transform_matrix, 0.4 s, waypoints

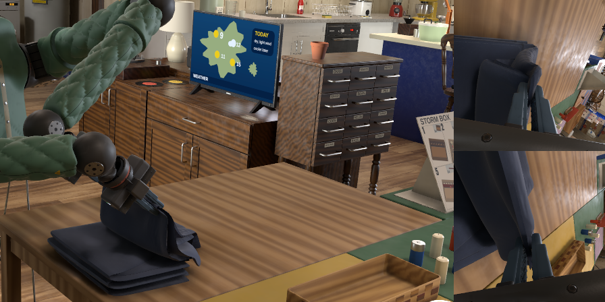R 890 -125 167, 17 73 -67, 16 65 74, 8. L 682 -71 166, 17 72 -67, 16 65 74, 7. Base. Camera 1809 -1208 694, -55 79 -27, 81 58 7
right matrix: -0.973 0.157 0.171 0.890 0.232 0.648 0.725 -0.125 0.003 0.745 -0.667 0.167; gripper: 0.008
left matrix: -0.972 0.159 0.172 0.682 0.234 0.649 0.724 -0.071 0.003 0.744 -0.668 0.166; gripper: 0.007
base: 0.000 0.000 0.000

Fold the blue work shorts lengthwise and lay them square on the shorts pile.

right matrix: -0.973 0.151 0.176 0.887 0.232 0.626 0.744 -0.141 0.002 0.765 -0.644 0.153; gripper: 0.007
left matrix: -0.972 0.153 0.177 0.677 0.234 0.629 0.741 -0.087 0.003 0.762 -0.647 0.153; gripper: 0.006
